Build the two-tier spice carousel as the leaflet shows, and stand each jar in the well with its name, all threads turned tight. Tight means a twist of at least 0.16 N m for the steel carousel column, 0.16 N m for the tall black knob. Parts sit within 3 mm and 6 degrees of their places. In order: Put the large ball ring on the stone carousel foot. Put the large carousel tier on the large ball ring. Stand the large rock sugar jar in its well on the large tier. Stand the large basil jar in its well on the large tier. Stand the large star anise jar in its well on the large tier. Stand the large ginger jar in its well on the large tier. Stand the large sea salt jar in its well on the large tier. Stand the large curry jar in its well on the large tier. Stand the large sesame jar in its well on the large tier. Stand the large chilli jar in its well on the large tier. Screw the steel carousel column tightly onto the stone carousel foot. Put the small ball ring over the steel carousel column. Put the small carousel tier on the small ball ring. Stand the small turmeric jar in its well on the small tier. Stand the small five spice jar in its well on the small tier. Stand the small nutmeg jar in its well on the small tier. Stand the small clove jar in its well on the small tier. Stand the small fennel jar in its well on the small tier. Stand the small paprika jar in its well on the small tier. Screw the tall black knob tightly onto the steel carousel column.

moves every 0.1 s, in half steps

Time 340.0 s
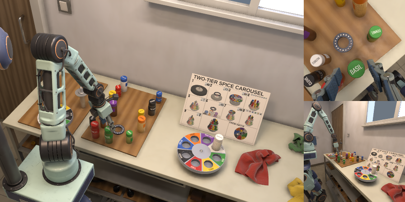C544 R462799508517597516571500429060e425654459

R501546498
R501540498
R499522498
hold
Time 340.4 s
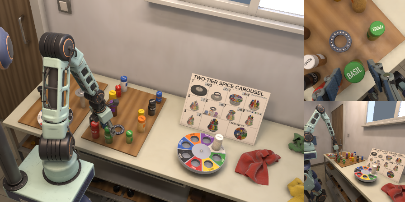C544 R462806508517597516570500429060e429658467

hold
R500500500500500500472
hold
hold
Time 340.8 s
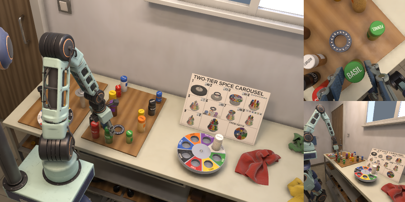C544 R462806508517597516570500429041e429658467

hold
hold
hold
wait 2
R501472502
